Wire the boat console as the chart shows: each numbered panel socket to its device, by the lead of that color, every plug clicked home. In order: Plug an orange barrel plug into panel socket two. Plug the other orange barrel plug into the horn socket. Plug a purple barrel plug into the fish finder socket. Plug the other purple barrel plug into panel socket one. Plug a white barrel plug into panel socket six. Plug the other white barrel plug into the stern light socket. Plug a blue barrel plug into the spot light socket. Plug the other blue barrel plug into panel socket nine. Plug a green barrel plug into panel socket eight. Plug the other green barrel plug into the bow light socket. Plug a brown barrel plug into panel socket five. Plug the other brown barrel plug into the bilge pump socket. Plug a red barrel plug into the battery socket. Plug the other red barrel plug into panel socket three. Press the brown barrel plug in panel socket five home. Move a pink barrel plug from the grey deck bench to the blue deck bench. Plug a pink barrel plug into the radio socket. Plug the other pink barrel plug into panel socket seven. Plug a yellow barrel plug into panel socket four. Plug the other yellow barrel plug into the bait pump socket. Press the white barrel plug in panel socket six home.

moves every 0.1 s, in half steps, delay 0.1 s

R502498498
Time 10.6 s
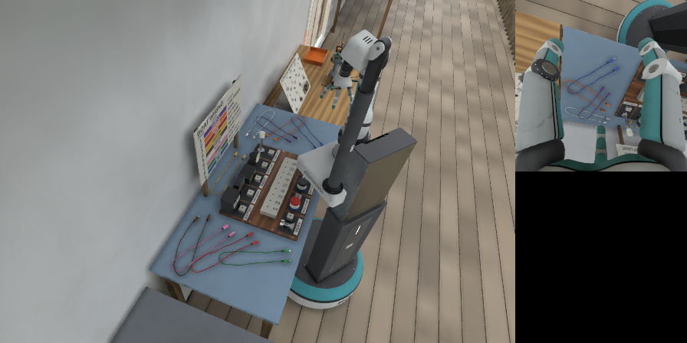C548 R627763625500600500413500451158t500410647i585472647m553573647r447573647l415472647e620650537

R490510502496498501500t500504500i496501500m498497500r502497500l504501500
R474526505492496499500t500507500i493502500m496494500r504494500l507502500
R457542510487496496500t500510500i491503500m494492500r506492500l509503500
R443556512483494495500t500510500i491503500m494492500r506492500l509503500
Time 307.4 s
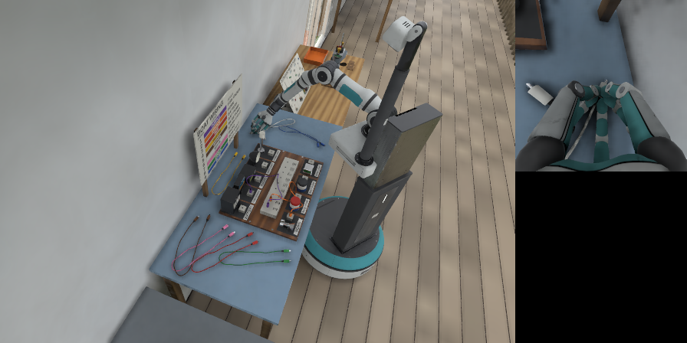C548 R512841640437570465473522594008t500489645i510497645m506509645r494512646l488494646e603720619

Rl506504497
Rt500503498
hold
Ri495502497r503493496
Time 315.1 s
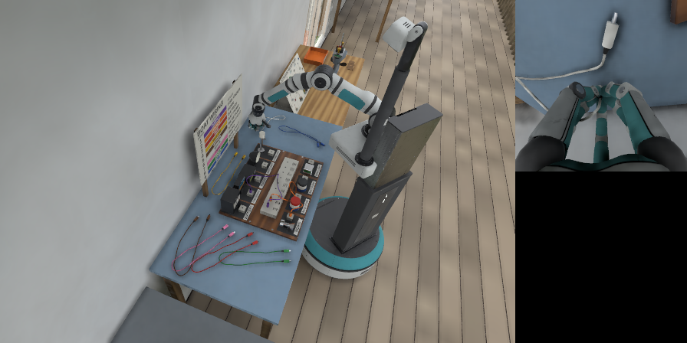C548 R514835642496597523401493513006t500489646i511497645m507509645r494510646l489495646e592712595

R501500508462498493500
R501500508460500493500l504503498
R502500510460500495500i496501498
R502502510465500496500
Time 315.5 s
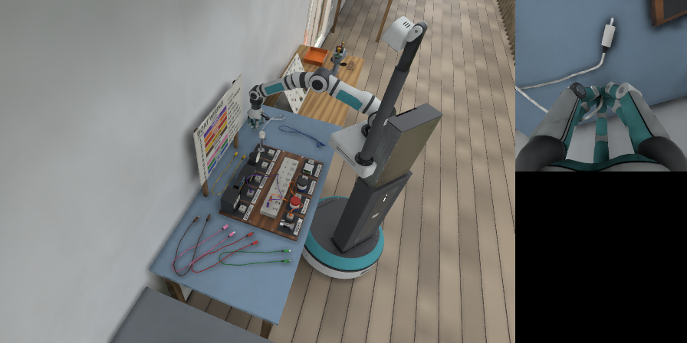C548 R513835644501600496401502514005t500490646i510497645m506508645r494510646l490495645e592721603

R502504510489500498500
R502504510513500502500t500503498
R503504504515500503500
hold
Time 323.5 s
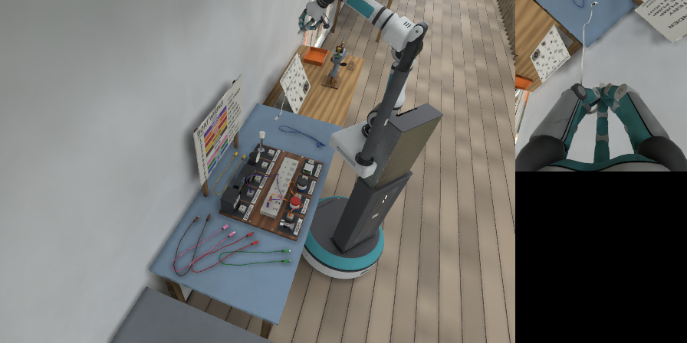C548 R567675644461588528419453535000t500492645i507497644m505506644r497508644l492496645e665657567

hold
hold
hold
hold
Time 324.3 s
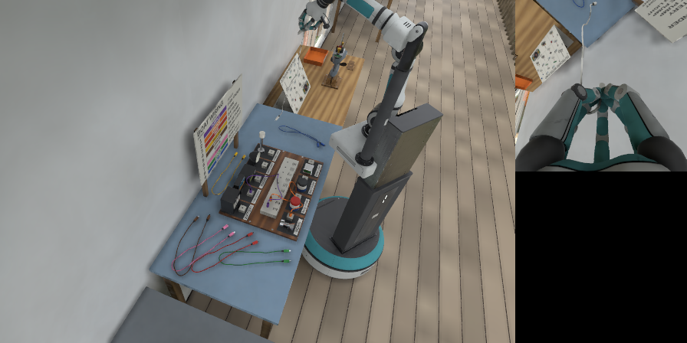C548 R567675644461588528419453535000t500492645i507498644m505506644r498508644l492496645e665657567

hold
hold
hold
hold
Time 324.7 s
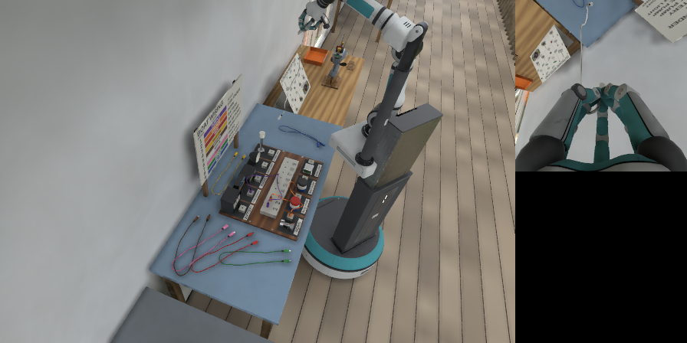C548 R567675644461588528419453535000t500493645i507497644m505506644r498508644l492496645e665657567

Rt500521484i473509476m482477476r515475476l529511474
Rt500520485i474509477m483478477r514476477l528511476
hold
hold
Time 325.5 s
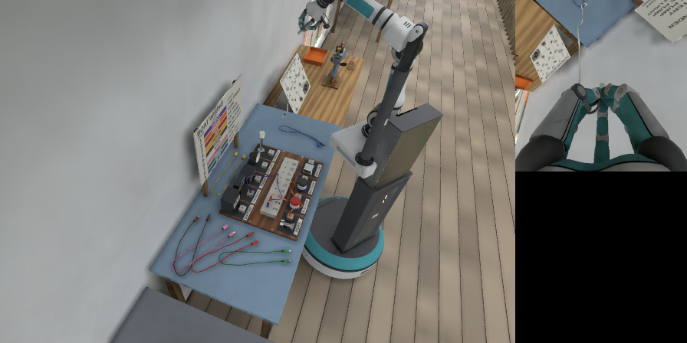C548 R567675644461588528419453535000t500493645i507497644m505506644r497508644l492496645e665657567

hold
hold
hold
hold
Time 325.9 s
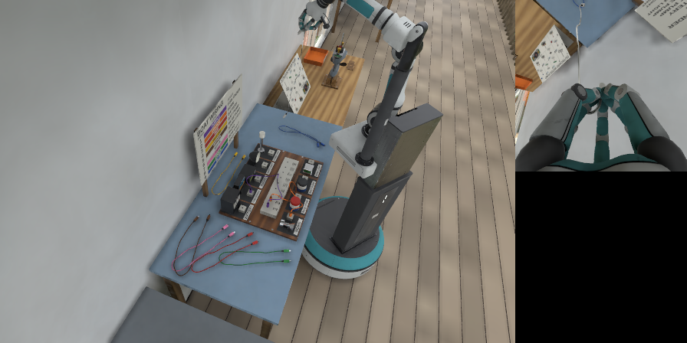C548 R567675644461588528419453535000t500493645i507498644m505506644r498508644l492496645e665657567

hold
hold
hold
hold
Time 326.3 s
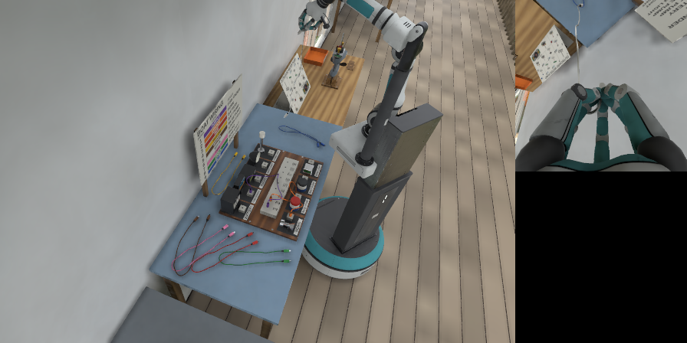C548 R567675644461588528419453535000t500493645i507498644m505506644r498508644l492496645e665657567

hold
hold
hold
hold
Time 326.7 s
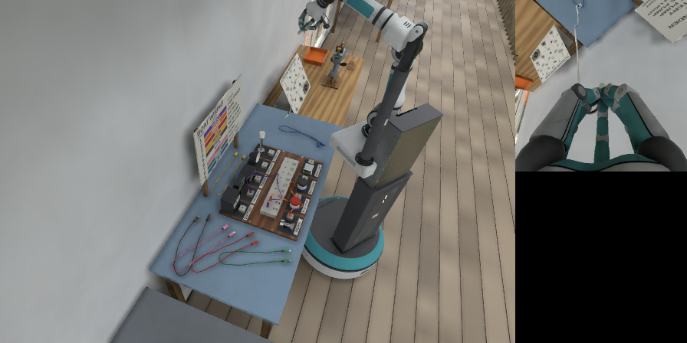C548 R567675644461588528419453535000t500493645i507498644m505506644r498508644l492496645e665657567

hold
hold
hold
hold
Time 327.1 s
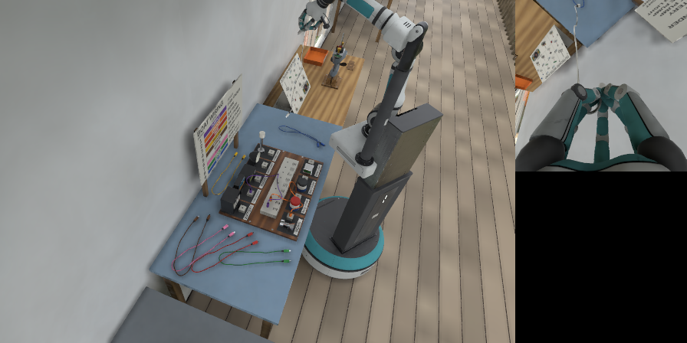C548 R567675644461588528419453535000t500493645i507498644m505506644r498508644l493496645e665657567

hold
hold
hold
hold
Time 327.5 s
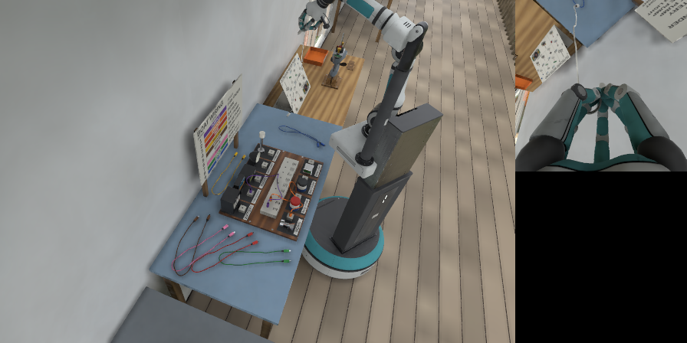C548 R567675644461588528419453535000t500493645i507498644m505506644r498509644l493496645e665657567

hold
hold
hold
hold
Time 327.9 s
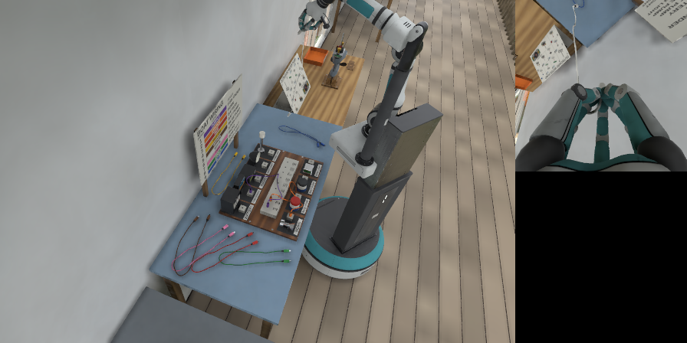C548 R567675644461588528419453535000t500493645i507498644m506506644r498509644l493496645e665657567

hold
hold
hold
hold
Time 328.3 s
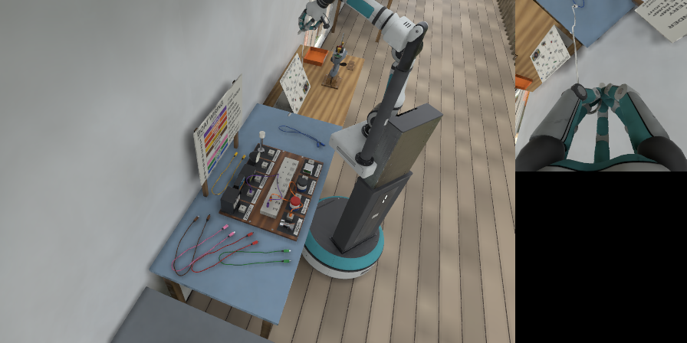C548 R567675644461588528419453535000t500493645i507498644m505506644r498509644l493496645e665657567

hold
hold
hold
hold
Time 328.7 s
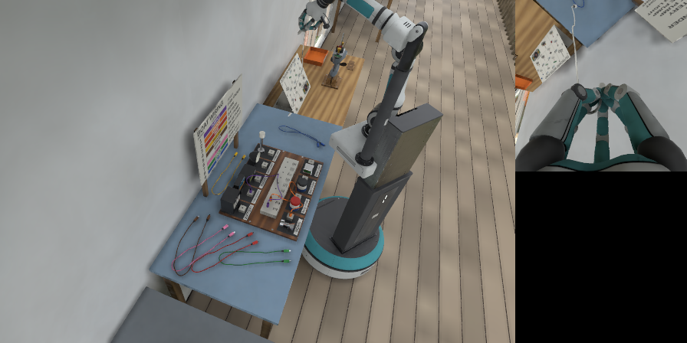C548 R567675644461588528419453535000t500493645i507498644m505506644r498509644l493496645e665657567

hold
hold
hold
hold
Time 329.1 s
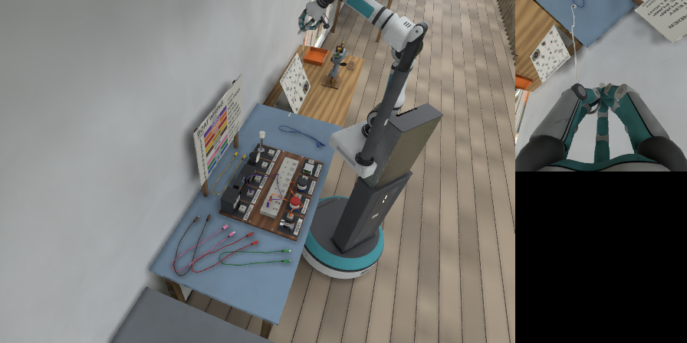C548 R567675644461588528419453535000t500493645i507498644m506506644r498509644l493496645e665657567

hold
hold
hold
hold
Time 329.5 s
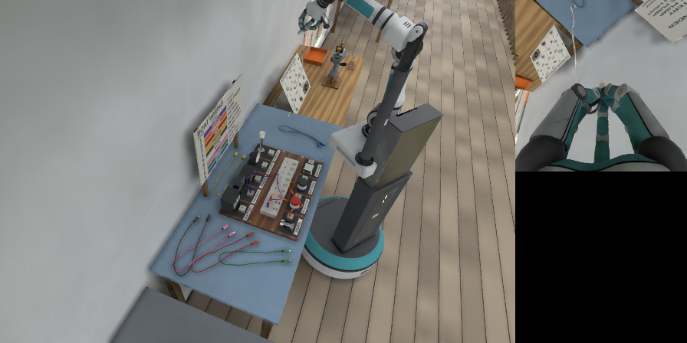C548 R567675644461588528419453535000t500493645i507498644m506506644r498509644l493496645e665657567

hold
hold
hold
hold
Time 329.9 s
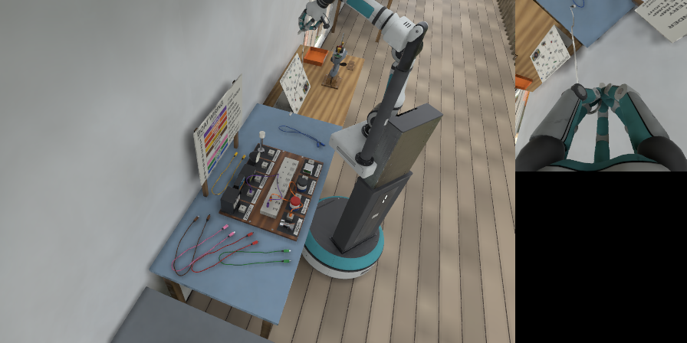C548 R567675644461588528419453535000t500493645i507498644m506506644r498509644l493496645e665657567

hold
hold
R530498509500506502500
R556498518500512502500
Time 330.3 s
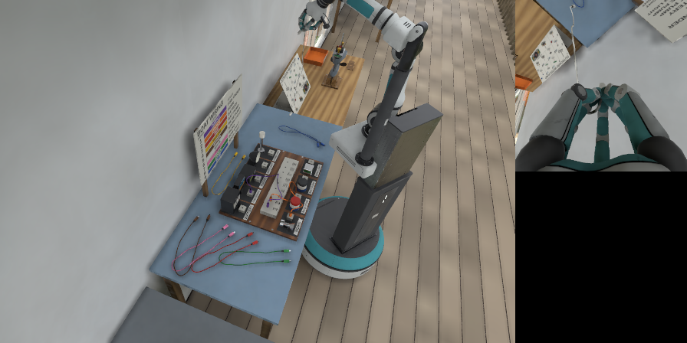C548 R567675645461588528419453536000t500493644i507498644m506506644r498509644l493496645e665657567

R567498520500514500500
R562502519500516498500
R560504519498516498500
R561504521498516500500
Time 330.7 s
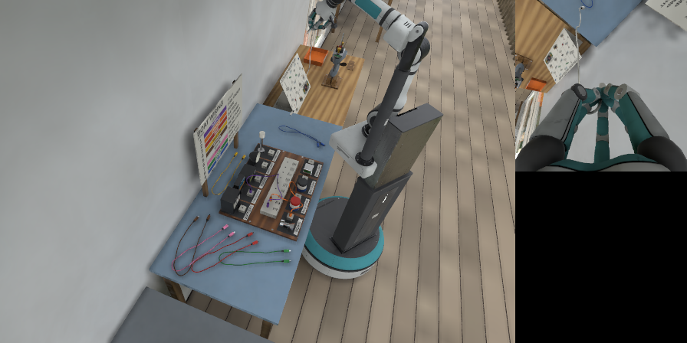C548 R581676649464588532424453545000t500493644i507497644m506506644r498509644l493496645e670657563

R563508521498516500500
R562512519498516498500
R558518518497516496500r513475478
R554526515495514495500
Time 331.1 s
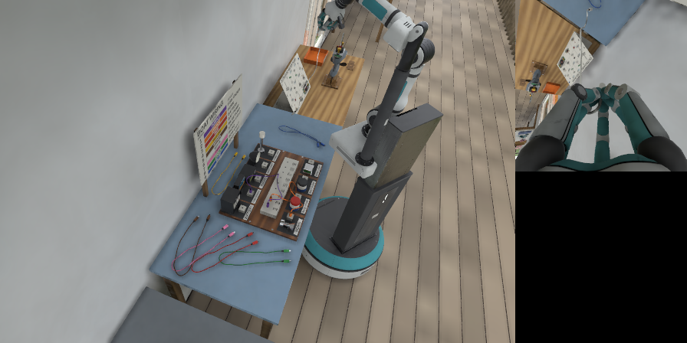C548 R594678654468588534430454554001t500493645i507498644m506506644r499509644l493496645e673657558

R541540511493512493500
R525550506490508492500
R509556496488502492500
R498560488486500492500
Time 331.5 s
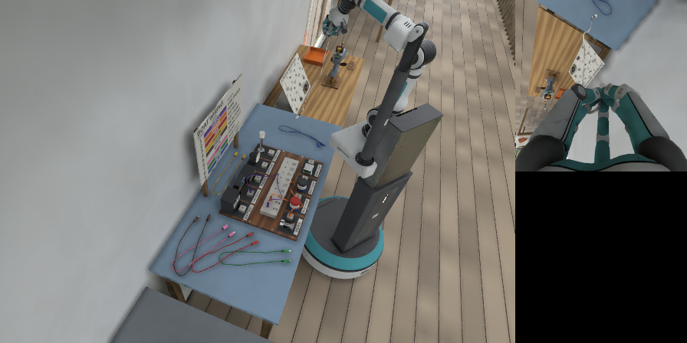C548 R601688655475592531432461562001t500493645i507498644m506506644r499509644l493497645e674658556

R492564479486498490500
R489568472486494488500
R483576460486490488500
R479584451483488487500t500521484i472510475m481476474r514473475l529511473
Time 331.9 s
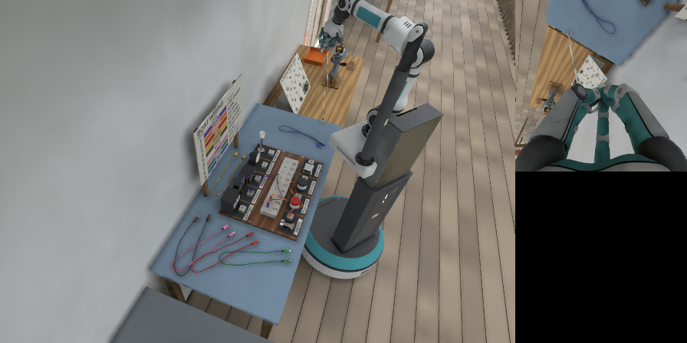C548 R599703650482596520427473563001t500493644i507498644m506505644r499509644l493497645e673657558

R475590443481486485500
R472596436481484483500t500524481i468510470m479474470r516471470l532512468
R469602432483484485500t500523482i470511472m479475471r516471472l531512470
R469604432488482488500t500523481i469512471m479474470r516471471l532512469
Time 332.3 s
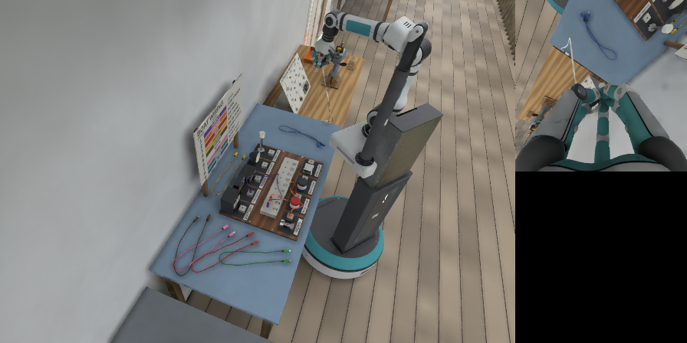C548 R592727634494600504418492556001t500493644i507496644m506506644r499509644l493497645e670657562

R471604432490480492500t500526478i466513466m477471465r518468466l535513464
R473604432492482491500t500527476i464513463m476470462r518467463l536513461
R471604432492482491500t500527477m476470463
R472600434495480493500t500525480i467512468m478472468r517470469l533512467
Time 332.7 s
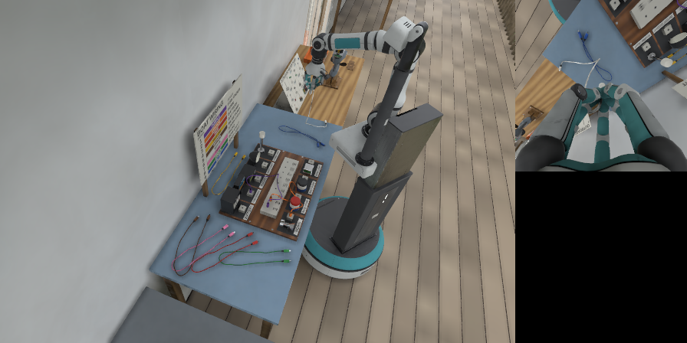C548 R586748621501600499411501546001t500493644i507497644m506506644r499509644l493497645e667657565

R472580436495484495500t500527477i464512463m476470463r518467464l536513462
R474560436497486494500
R469556428497486496500
R463562419498486498500
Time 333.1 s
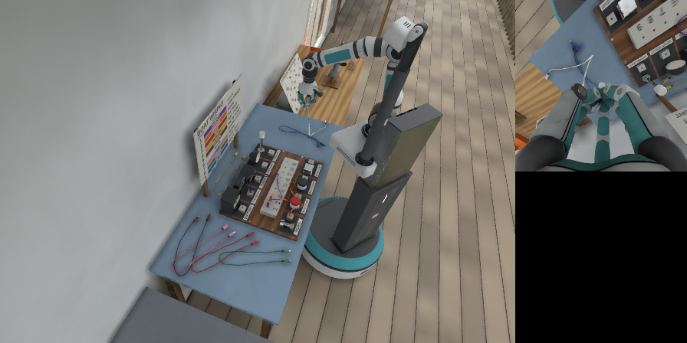C548 R578767604507600496406508533000t500493644i507497644m507505644r500509644l493497645e657658569

R462566413500486498500
R461568411502486500500
R461570410500486502500
R461570410501488504500
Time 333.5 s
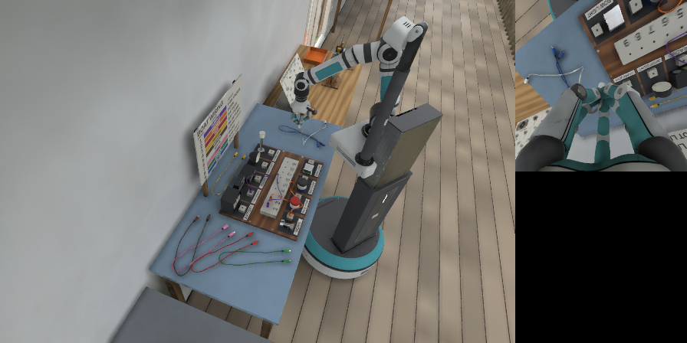C548 R570781587509600498403509523001t500493644i507496644m507505644r500509643l493497645e648660570

R461568410501490504500l536512462
R461568410501490506500
R459568412499492506500
R459568412499492506500
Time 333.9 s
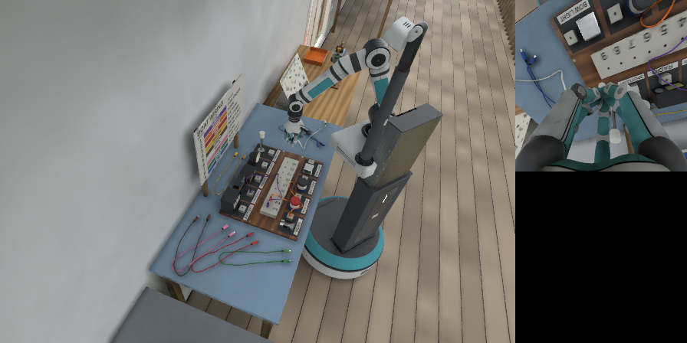C548 R560798564506600500401506515001t500493644i508496644m508505645r500509644l494497644e630666564

R462566415499492508500m474471462
R465562419499494508500
R469554430499494506500
R473546442499494504500m475472463
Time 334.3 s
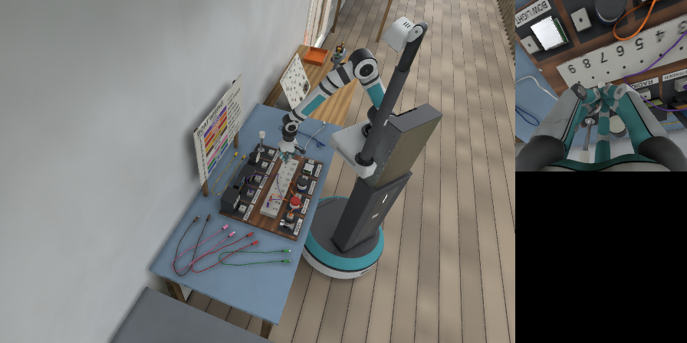C548 R552813547503600501400502509000t500493644i507496644m508504644r501509643l493498645e618673556

R477536453497496505500
R483526464497496505500
R492514481
Rt500523482i468512471m476476471r514471472l531510470
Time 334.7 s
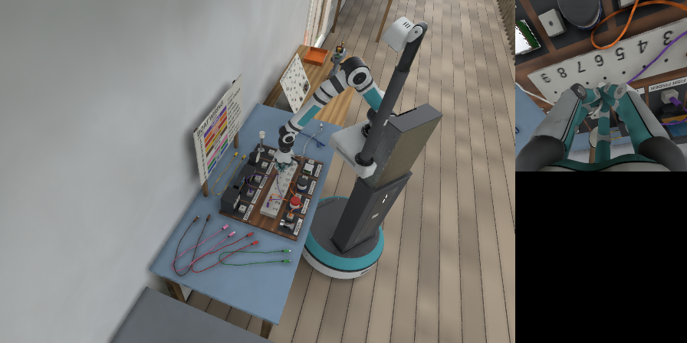C548 R548819539501600500400501506001t500493644i508496644m509504644r501509643l493498644e613677553

Rt500520486i473511477m479479477r511475479l526508477
hold
Ri472511476
hold
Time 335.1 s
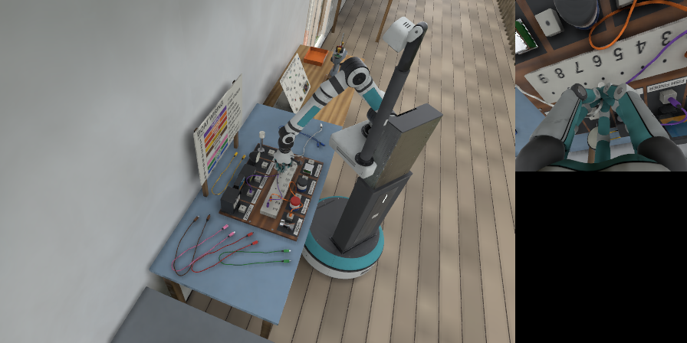C548 R548819539500600500400500506001t500493645i507496644m509504645r501509643l493498645e612678552

Rr511475478
R500498500l527508476
hold
Rm478479476
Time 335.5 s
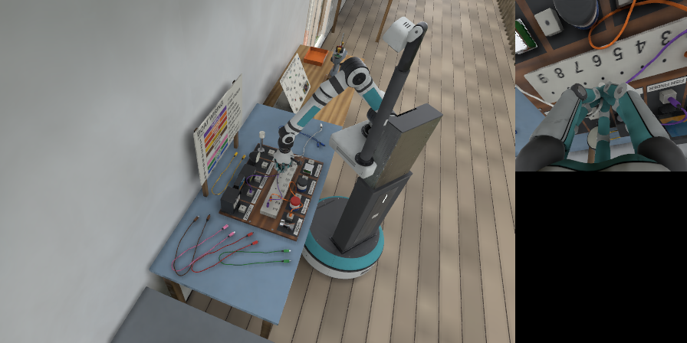C548 R548819538500600500400500506002t500492645i508495645m510504645r501509644l493498644e612678552

hold
Rl526509477
Rt500521483i471512474m478478474r511474476l528509474
Rt500520485i473511477m479479476r510475478l527508477
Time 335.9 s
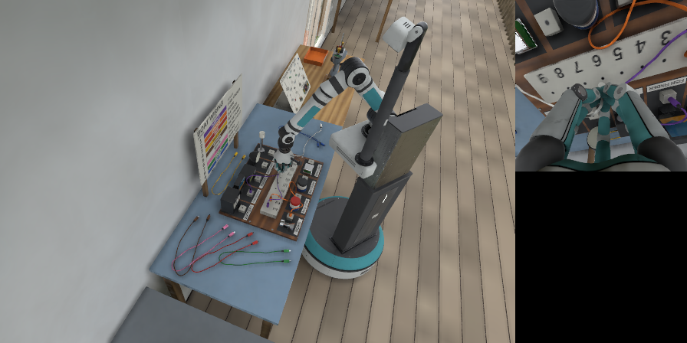C548 R548819538500600500400500506001t500493645i507495644m509504645r501509643l493498644e612678552

hold
R502504500
R502510498
R500512498
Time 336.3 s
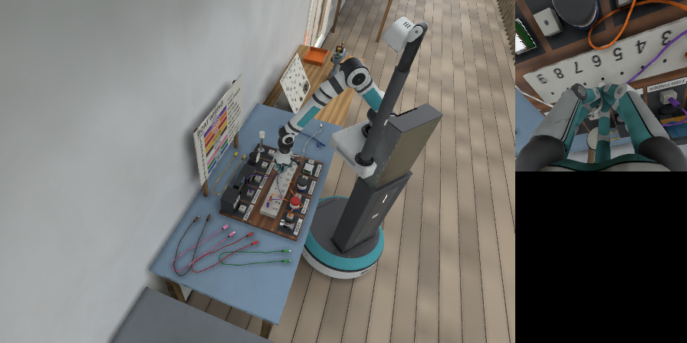C548 R548820538500600500400500506002t500492645i509495645m510503645r502509643l494498644e611679552

R500510498
R502508500
R500508502
R500506502
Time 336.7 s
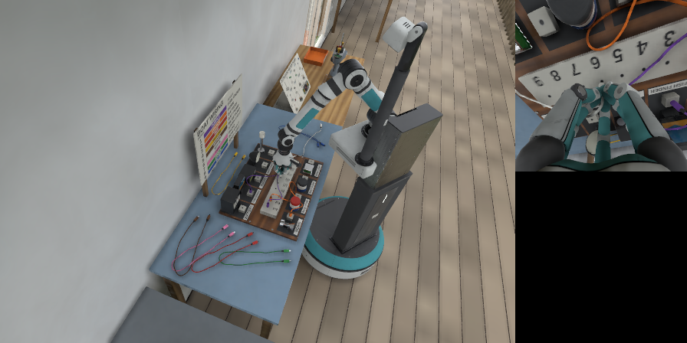C548 R548822538500600500400500506003t500492645i508495645m511504645r502509643l494499644e610680552

R500506500r510475479
R502508500t500522484i469513473m476478474r511473477l527508475
R504512499t500525480i466514468m474475469r512471472l530509470
R507514495t500527477i463515463m472473464r514468467l533510466
